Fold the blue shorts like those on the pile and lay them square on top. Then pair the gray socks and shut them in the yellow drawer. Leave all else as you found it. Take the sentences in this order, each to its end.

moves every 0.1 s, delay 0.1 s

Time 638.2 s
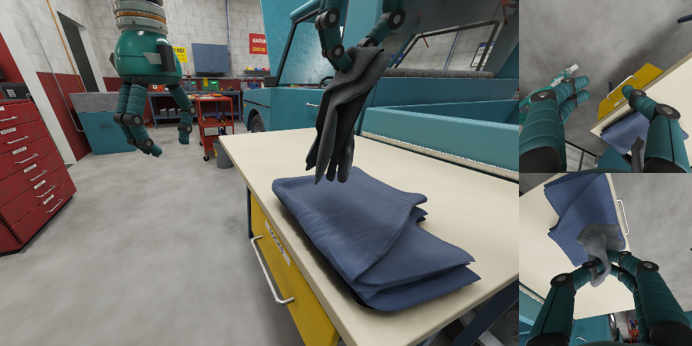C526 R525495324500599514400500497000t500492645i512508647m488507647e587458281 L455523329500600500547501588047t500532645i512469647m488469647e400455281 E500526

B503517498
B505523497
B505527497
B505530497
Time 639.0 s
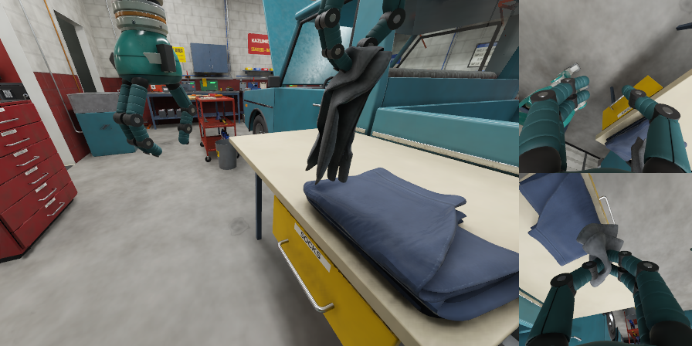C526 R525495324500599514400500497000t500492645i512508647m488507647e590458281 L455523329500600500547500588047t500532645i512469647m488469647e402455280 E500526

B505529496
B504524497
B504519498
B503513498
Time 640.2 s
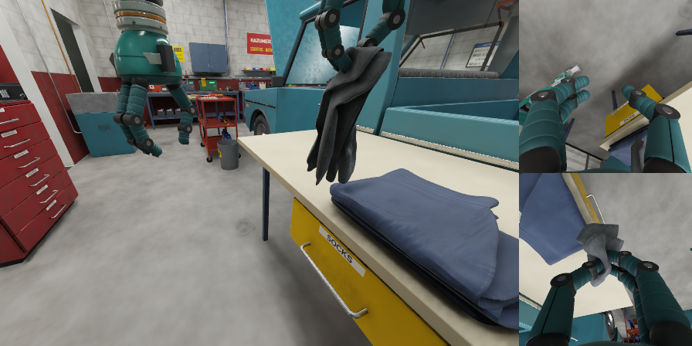C526 R525495324500599514400500497000t500492645i512508647m488507647e588458281 L455523329500600500547500588047t500532645i512469647m488469647e400455280 E500526

hold
E499502
E491516
E476542
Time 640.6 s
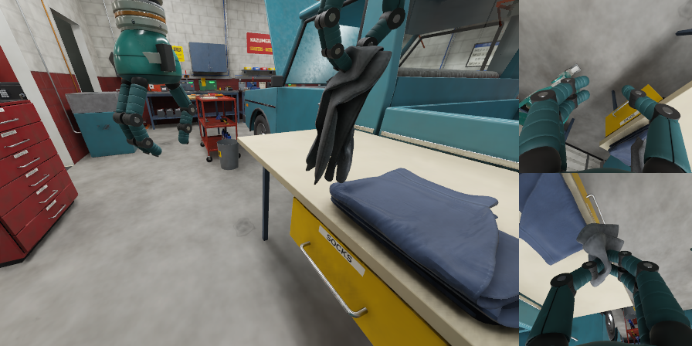C527 R524494324500599514400500496000t500492645i512508647m488507647e587458282 L455522328500600500546500589047t500532645i512469647m488469647e400455280 E499527

E462567
E457575
E466559
hold
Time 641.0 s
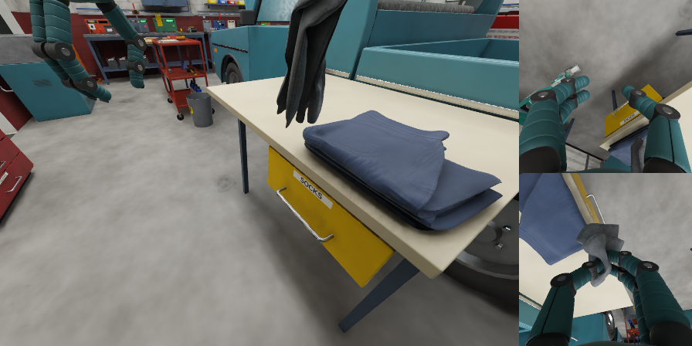C543 R509489329498599514402500480000t500492645i512508647m488507647e578452298 L439517322500600500532500595047t500532645i512469647m488469647e393449266 E490543

hold
hold
hold
hold
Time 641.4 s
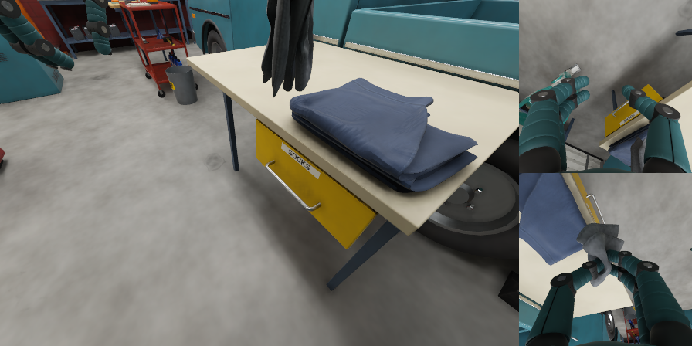C546 R506488330497599514403500477000t500492645i512508647m488507647e576451301 L437516321500600500529500596047t500532645i512469647m488469647e392448263 E489546

hold
hold
hold
hold
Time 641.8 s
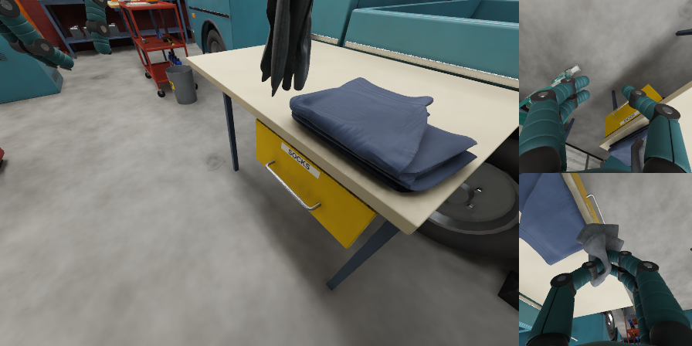C546 R506488330497599514403500477000t500492645i512508647m488507647e576451301 L437516321500600500529500596047t500532645i512469647m488469647e392448263 E489546

hold
hold
L506511496503503497500
L511522492506506494500
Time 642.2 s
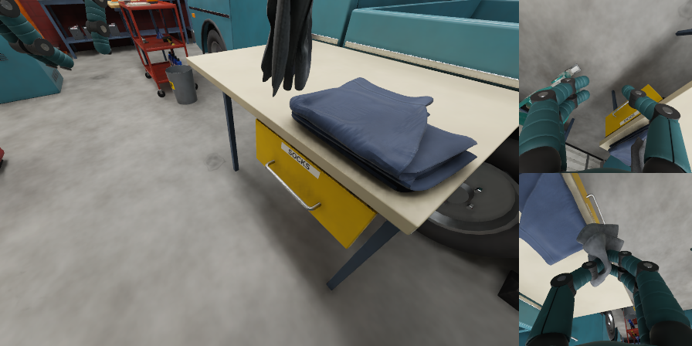C546 R506488330497599514403500477000t500492645i512508647m488507647e576451300 L438517321502600501531498595047t500532645i512469647m488469647e391449262 E489546

L513526491507507493500
L514525493508507493500
L515525493508507492500
L516524493507507492500
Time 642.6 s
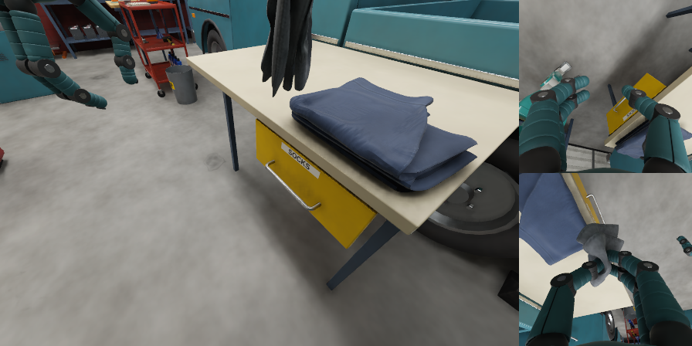C546 R506488330497599514403500477000t500492645i512508647m488507647e576451301 L444529317513598512540484590047t500532645i512469647m488469647e385456259 E489546

L515524494507506493500
L515524495507506493500
L516524495507507493500
L517523496508507493500
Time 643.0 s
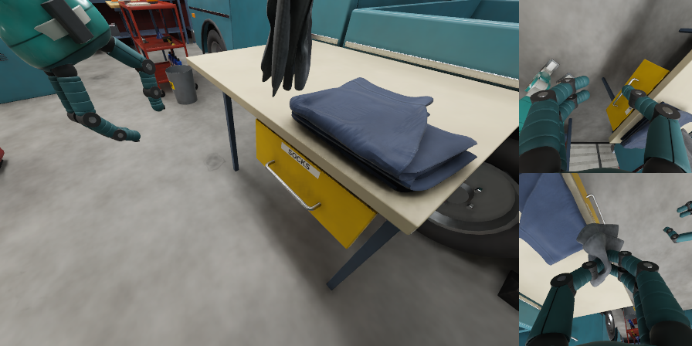C546 R506488330497599514403500477000t500492645i512508647m488507647e576451301 L451539315525595520546470584047t500532645i512469647m488469647e383464257 E489546

L517523496508507492500
L516523496507507492500
L517522497507507493500e500518498
L517522497507507493500e501518499
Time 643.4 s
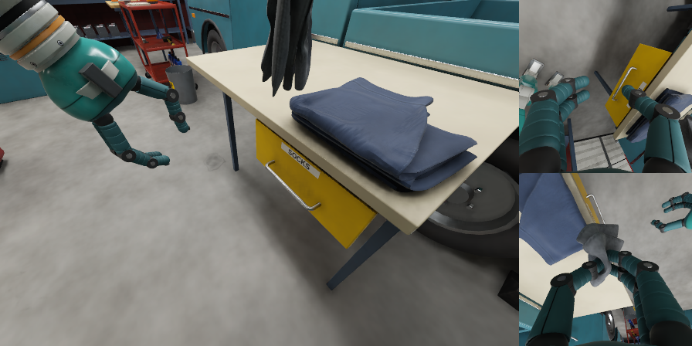C546 R506488330497599514403500477000t500492645i512508647m488507647e576451301 L459549314538589527551456574047t500532645i512469647m488469647e382472256 E489546

L517522497507507493500e501521498
L517522498508506493500e502523497
L518521499509505493500
L519521499509504493500
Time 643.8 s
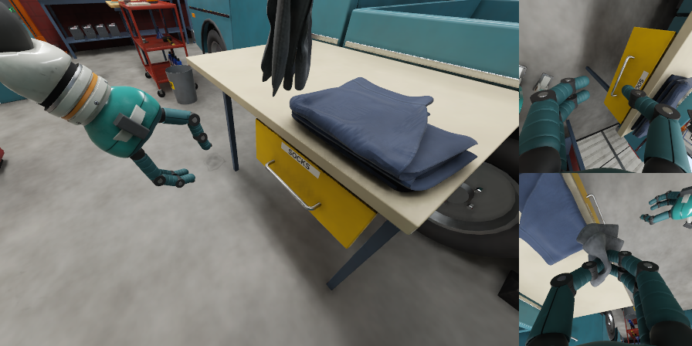C546 R506488330497599514403500477000t500492645i512508647m488507647e576451300 L467559313550580533552442563047t500532645i512469647m488469647e383482254 E489546

L519521499508503494500
L520520500508503494500
L520520501509503494500
L521520502509502493500
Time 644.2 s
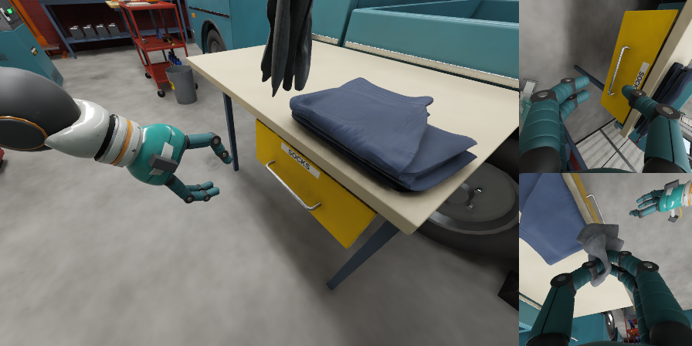C546 R506488330497599514403500477000t500492645i512508647m488507647e576451301 L475566314557572539549432554047t500532645i512469647m488469647e385492253 E489546

L521519503509502493500
L522519504509503494500
L523519504509503494500
L523519505509503494500
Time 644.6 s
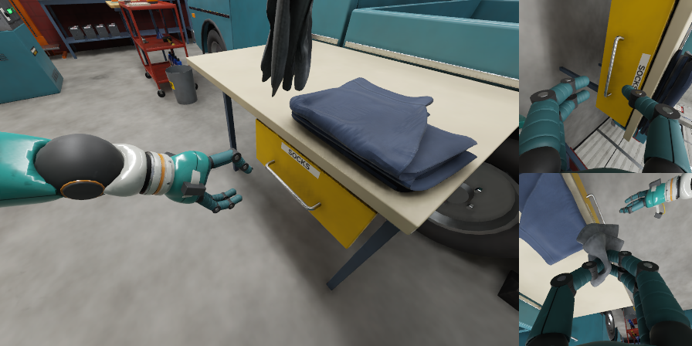C546 R506488330497599514403500477000t500492645i512508647m488507647e576451301 L485575315566560545544421542047t500532645i512469647m488469647e391506250 E489546

L523519506509503494500
L524519506509503494500
L524518506509503493500
L522516506508502494500
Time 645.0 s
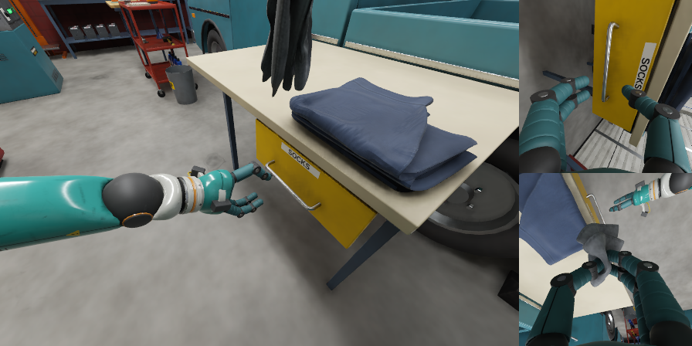C546 R506488330497599514403500477000t500492645i512508647m488507647e576451301 L497584319575545549537411527047t500532645i512469647m488469647e404519249 E489546

L514510504505501497500
hold
hold
L499500500500500500500
